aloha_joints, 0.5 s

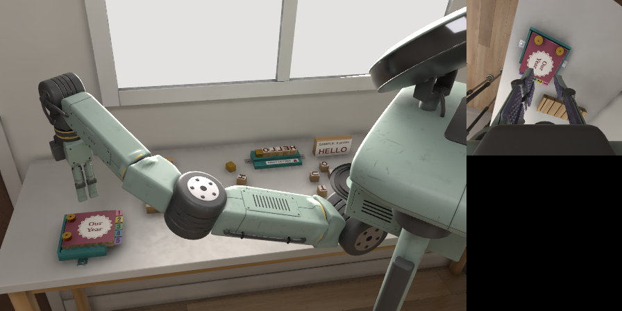R joints -55 108 80 60 79 107 104, 793 247 162, 1 0 -100, 93 -38 1, 38. Torso joints 574. Base. Camera 81 703 815, 44 -68 -58, -83 -56 2
[-0.962, 1.892, 1.396, 1.038, 1.375, 1.872, 1.823, 0.31, 0.574, 0.000, 0.000, 0.000]

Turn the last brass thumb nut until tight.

[-0.985, 1.903, 1.379, 1.072, 1.355, 1.889, 1.802, 0.31, 0.574, 0.000, 0.000, 0.000]
